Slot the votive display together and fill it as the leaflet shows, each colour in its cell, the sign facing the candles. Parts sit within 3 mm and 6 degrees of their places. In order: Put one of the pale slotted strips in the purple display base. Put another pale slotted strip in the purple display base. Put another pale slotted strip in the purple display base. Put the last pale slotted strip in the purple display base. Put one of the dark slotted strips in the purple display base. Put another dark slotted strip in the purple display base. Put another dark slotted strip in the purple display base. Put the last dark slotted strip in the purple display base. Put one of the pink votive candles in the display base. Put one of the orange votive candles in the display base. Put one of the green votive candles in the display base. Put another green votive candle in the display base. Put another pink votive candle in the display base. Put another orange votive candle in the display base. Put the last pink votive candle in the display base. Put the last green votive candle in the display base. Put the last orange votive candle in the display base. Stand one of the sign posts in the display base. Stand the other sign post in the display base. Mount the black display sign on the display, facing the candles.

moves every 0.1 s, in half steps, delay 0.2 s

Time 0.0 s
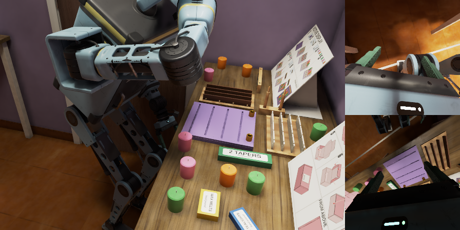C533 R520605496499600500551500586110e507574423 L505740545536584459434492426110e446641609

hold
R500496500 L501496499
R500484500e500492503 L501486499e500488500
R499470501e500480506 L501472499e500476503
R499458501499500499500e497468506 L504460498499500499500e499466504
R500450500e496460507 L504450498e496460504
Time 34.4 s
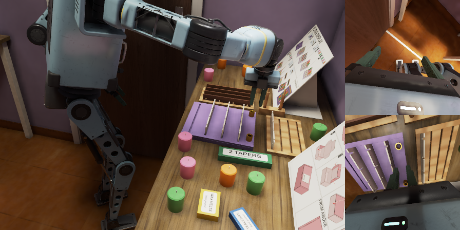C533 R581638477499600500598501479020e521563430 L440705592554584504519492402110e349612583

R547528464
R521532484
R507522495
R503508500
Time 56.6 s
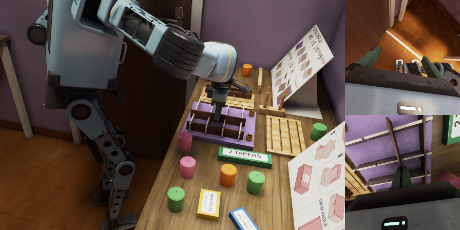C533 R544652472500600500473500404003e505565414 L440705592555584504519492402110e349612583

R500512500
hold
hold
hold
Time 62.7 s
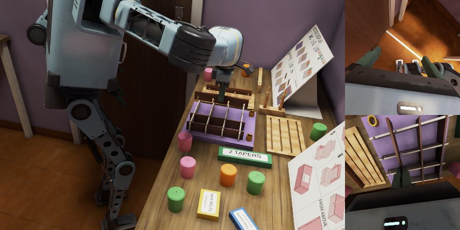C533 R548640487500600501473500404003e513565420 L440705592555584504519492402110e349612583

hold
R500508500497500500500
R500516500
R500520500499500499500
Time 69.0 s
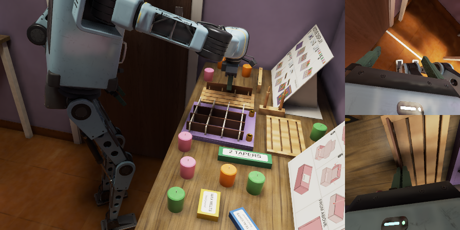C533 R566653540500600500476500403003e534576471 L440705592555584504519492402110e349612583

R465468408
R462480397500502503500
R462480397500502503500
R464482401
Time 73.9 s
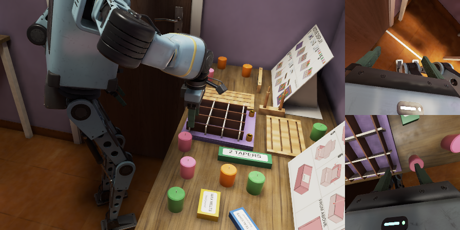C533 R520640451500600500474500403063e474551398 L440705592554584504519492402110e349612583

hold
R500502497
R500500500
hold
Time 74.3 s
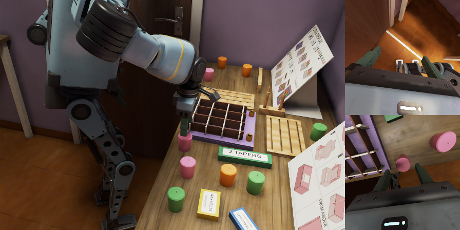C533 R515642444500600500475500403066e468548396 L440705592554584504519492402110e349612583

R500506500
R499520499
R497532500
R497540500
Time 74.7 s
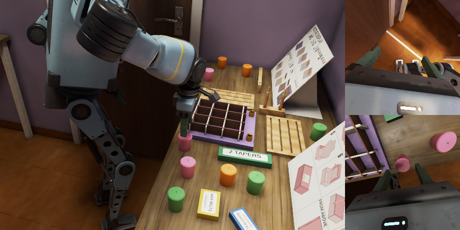C533 R515644444500600500475500403066e469548396 L440705592555584504519492402110e349612583

R500538500
R500530500
R500518500
R499508499
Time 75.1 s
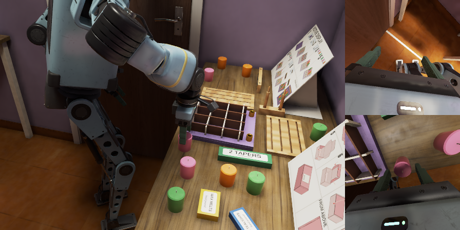C533 R514652444500600500475500403066e473550397 L440705592554584504519492402110e349612583

hold
hold
R500500500500500500460
R501500501500500500460
R501500501500500500460
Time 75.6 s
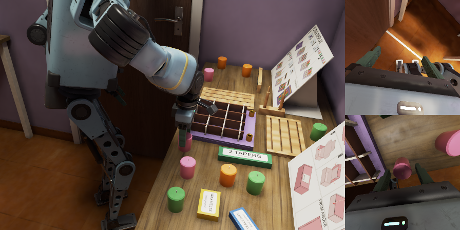C533 R514653444500600500475500403066e474550397 L440705592555584504519492402110e349612583

R500500500500500500460
R500500500500500500490
R500500500500500500490
R500496500500500500490
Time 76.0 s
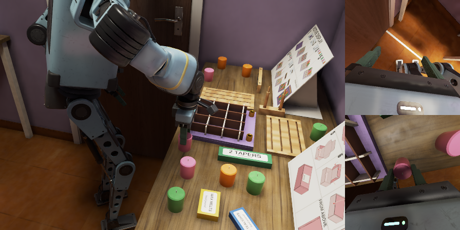C533 R514653444500600500475500403045e474550397 L440705592555584504519492402110e349612583

R500482500
R501462501
R506438505
R516424515
R535428533
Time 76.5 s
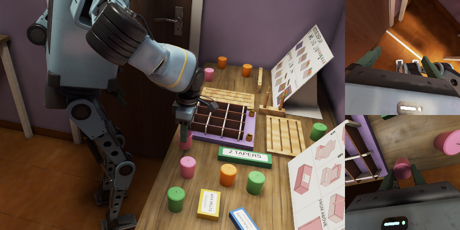C533 R515649444500600500475500403045e472549397 L440705592554584504519492402110e349612583

R556442549
R567456560
R573468565500502500500
R575480567
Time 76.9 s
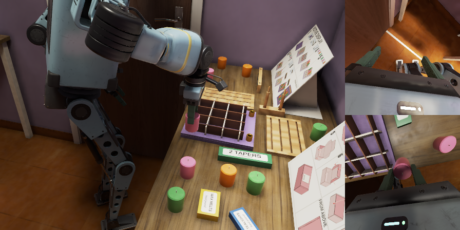C533 R524633452500600500475500403045e478551398 L440705592555584504519492402110e349612583

R576488568
R576494568
R576496568e585522552
R578496569
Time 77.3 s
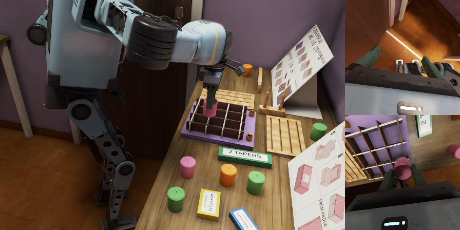C533 R539629467500600500474500404045e497558407 L440705592554584504519492402110e349612583

R578496569
R570498565500502500500
R566498558
R547506541
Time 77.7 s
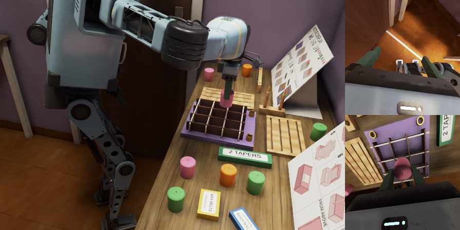C533 R554628480500600500474500404045e510561417 L440705592554584504519492402110e349612583

R526514524
R510512510
R501506501
hold
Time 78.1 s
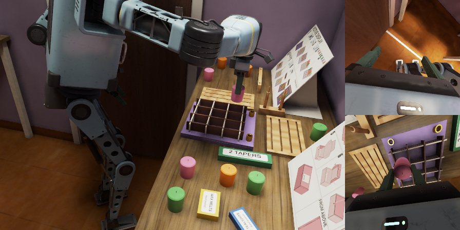C533 R564630490500600500473500404045e519564427 L440705592554584504519492402110e349612583

hold
hold
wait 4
R500508500
R501516501
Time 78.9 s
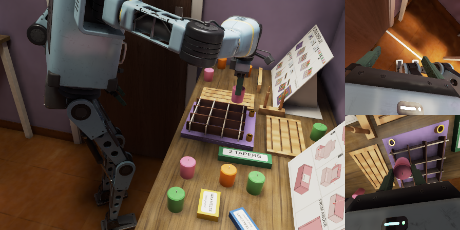C533 R564631490500600500473500404045e519564427 L440705592554584504519492402110e349612583

R501520501
R501518501
R500524500
R499532499
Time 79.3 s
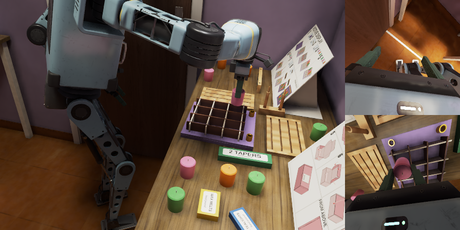C533 R564634490500600500473500404045e519565428 L440705592554584504519492402110e349612583

R500536500
R501534501
R500532500
R499530501
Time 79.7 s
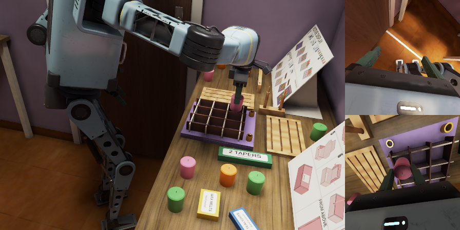C533 R564642490500600500473500404045e520568429 L440705592554584504519492402110e349612583

R500526500
R500524500
R500514500
hold
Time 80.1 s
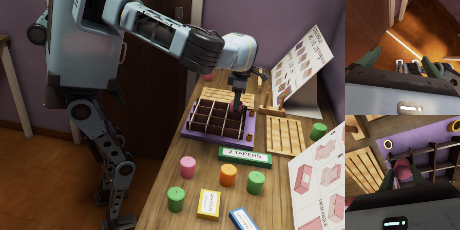C533 R564647490500600500473500404045e520570430 L440705592554584504519492402110e349612583

R500502500
hold
R500502500500500500513
hold
hold
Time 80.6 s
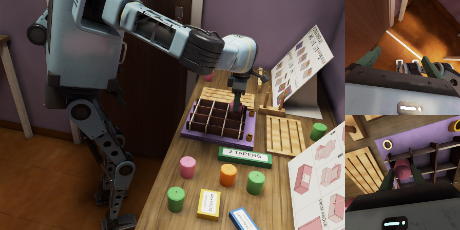C533 R564648490500600500473500404045e520570430 L440705592555584504519492402110e349612583

hold
R500496500
R500482500
R498462496
R495448482500496500500
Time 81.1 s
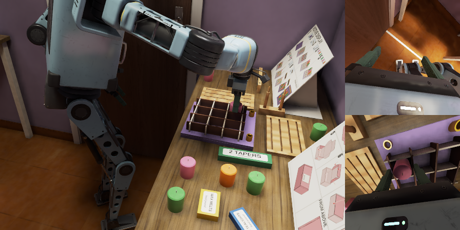C533 R564648490500600500473500404058e520570430 L440705592555584504519492402110e349612583

R490444461500492500500
R483466433500488500500
R478490409500484500503
R475502395500480500500
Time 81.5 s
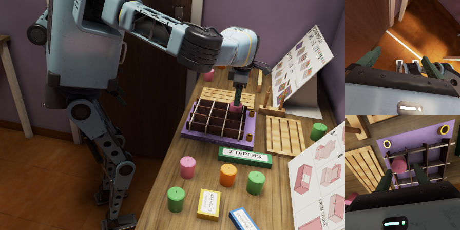C533 R563638486500600500476500403058e517566425 L440705592555584504519492402110e349612583

R475502395500480500500
R475504398500482500500
R476504399500482500500
R476504396500480500500
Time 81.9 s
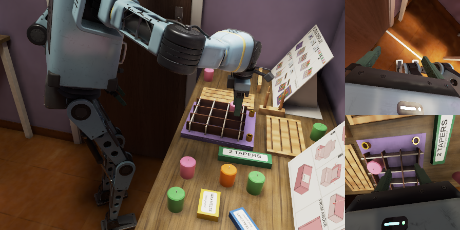C533 R558637465500600500489500401061e504562412 L440705592555584504519492402110e349612583

R475502395500480500500
R475502395500482500503
R475502398500482500500
R475504398499480501500
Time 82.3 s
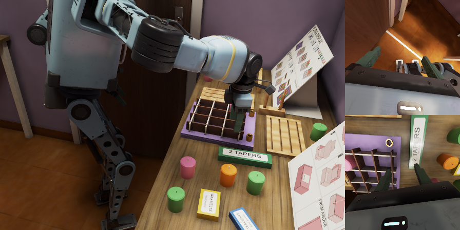C533 R553638440500600500505500400062e488555402 L440705592555584504519492402110e349612583

R476504396499480501500e453486483
R478504400500482500500e456492486
R480504410500484500500
R485514437499488499500
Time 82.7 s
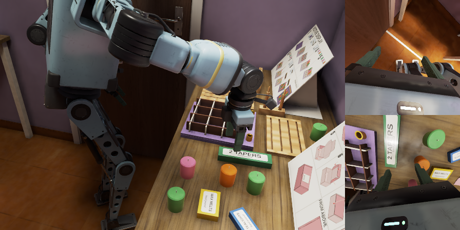C533 R548639420499600500517500401064e480552399 L440705592555584504519492402110e349612583

R492524468
R498518487500498500500
hold
hold
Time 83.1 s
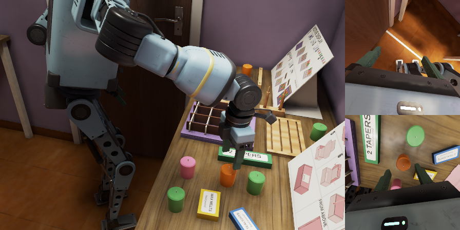C533 R545642406500600500526500403064e476551398 L440705592554584504519492402110e349612583

hold
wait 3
R500500503
hold
R500500500
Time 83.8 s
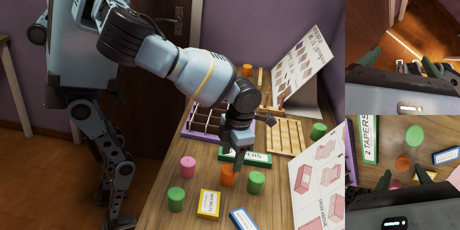C533 R545642406500600500526500403064e477551398 L440705592555584504519492402110e349612583

hold
R500502500
R500514500
R499528499
R499538499
R500540500
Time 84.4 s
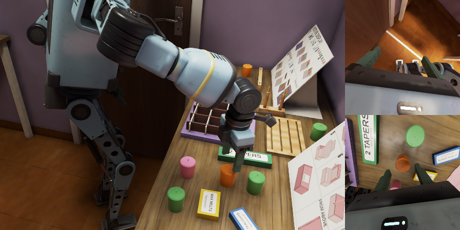C533 R545643406500600500526500403064e477551398 L440705592555584504519492402110e349612583

R500534500
R499526499
R500514500
hold
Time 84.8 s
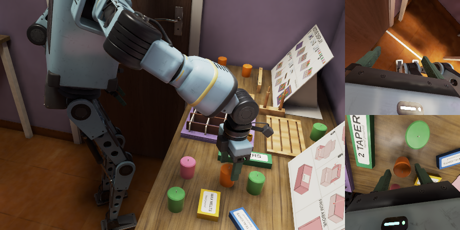C533 R545651406500600500526500403064e480553399 L440705592554584504519492402110e349612583

hold
R500500500500500500460
R500500500500500500460
R500500500500500500460
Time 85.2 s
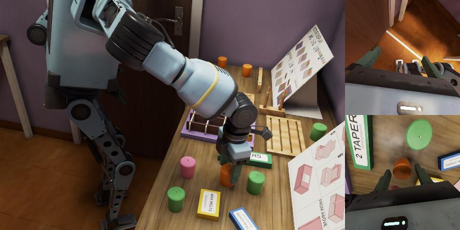C533 R545653406500600500526500403064e481553400 L440705592555584504519492402110e349612583

R500500500500500500460
R500496500500500500490
R500480500500500500490
R500460503500500500490
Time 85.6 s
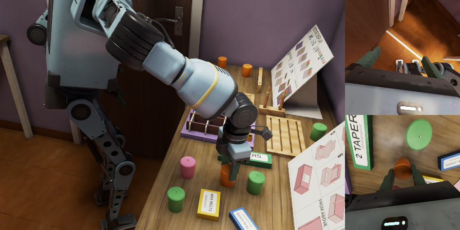C533 R545653406500600500526500403044e481553400 L440705592554584504519492402110e349612583

R500438511500498500500
R505426527500496500500
R513440556499494501500
R519466586499492501500
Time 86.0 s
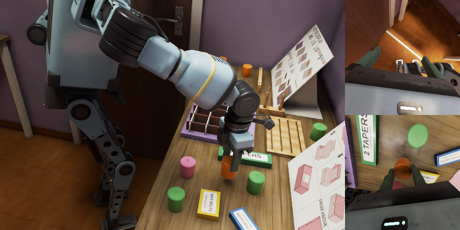C533 R545643407500600500527500404044e478551399 L440705592555584504519492402110e349612583

R524480601500490500500
R525484602500490500500
R524484601500490500500
R522486602500490500500
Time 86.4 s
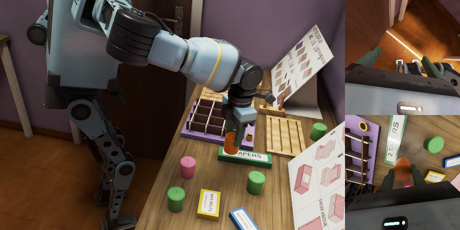C533 R549635425500600500533500405044e480551399 L440705592554584504519492402110e349612583

R522484602503488500500
R525484602503488500500
R524484601500490500500
R524486601500490500500e565516541
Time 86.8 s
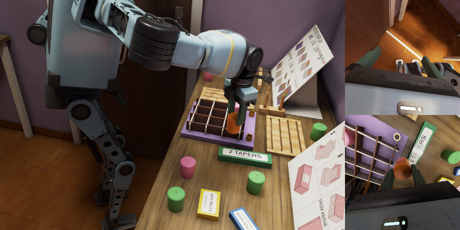C533 R554632447500600500540500408044e491556404 L440705592554584504519492402110e349612583

R522486597500490500500e563512544
R520486587500492500500e557510545
R514502562500494500500e542508534
R510512536e526506522
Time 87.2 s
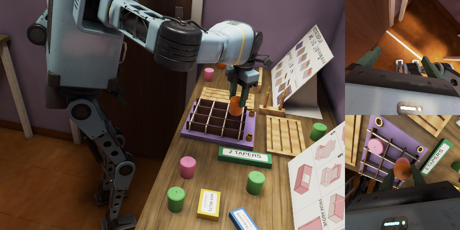C533 R559629469500600500547500412044e504560412 L440705592555584504519492402110e349612583

R503510517e512508511
hold
hold
hold
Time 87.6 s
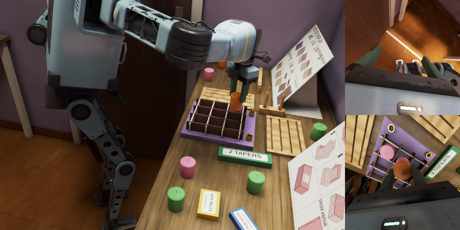C533 R560630476500600500548500413044e511561417 L440705592555584504519492402110e349612583

R501510499
R501518499
R501520499
R500518500
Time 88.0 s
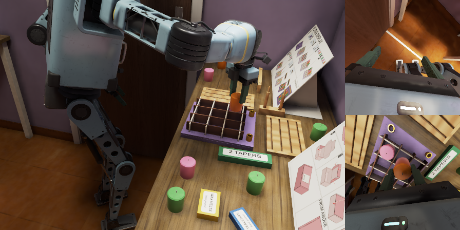C533 R560632476500600500549500413044e511562418 L440705592554584504519492402110e349612583

R500524500
R500532500
R500536500
R500536500
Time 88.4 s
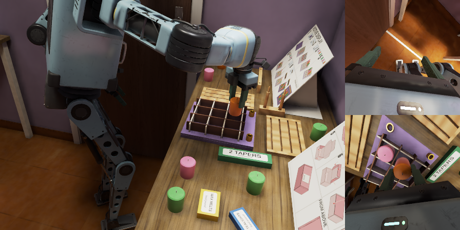C533 R560638476500600500548500413044e511564418 L440705592555584504519492402110e349612583

R500534500
R500532500
R500528500
R499524499
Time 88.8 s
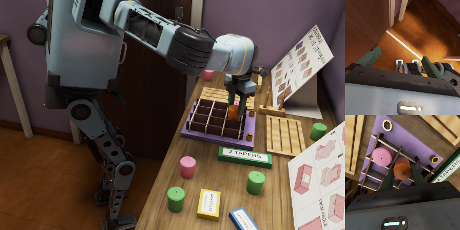C533 R560645476500600500549500413044e512566420 L440705592554584504519492402110e349612583

R500514500
R500504500
hold
hold
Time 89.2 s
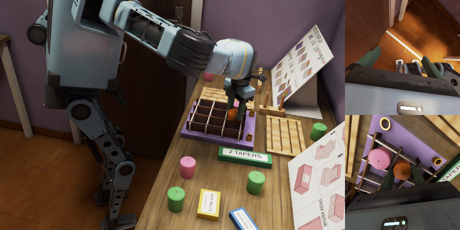C533 R560648476500600500548500413044e512567420 L440705592555584504519492402110e349612583

R500504500500498500514
hold
R500502500500500500500
hold
R500488500
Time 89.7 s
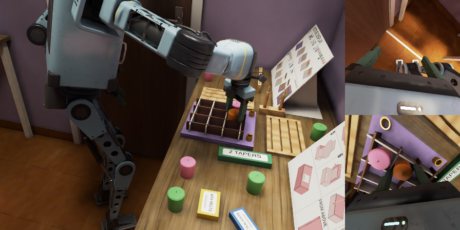C533 R560649476500600500549500413058e512567420 L440705592554584504519492402110e349612583

R500470500
R501454490
R502442472
R501450443
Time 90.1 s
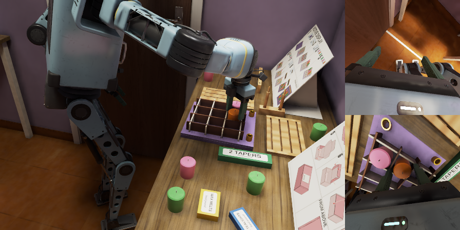C533 R560645476500600500549500413058e511565419 L440705592555584504519492402110e349612583

R502478415
R503500397500500500503
R506504391
R506504391500498500504
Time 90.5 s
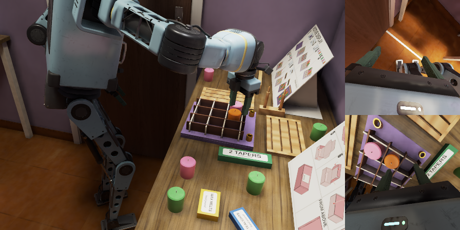C533 R561637464500600500549500413058e505562413 L440705592555584504519492402110e349612583

R504504392
R503504391500500500505
R503504391
R503504391
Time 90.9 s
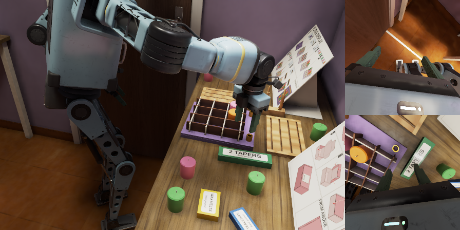C533 R562638441500600500550500413058e496559407 L440705592555584504519492402110e349612583

R504504392
R506504394497498500500
R506504399
R504510419500500500503
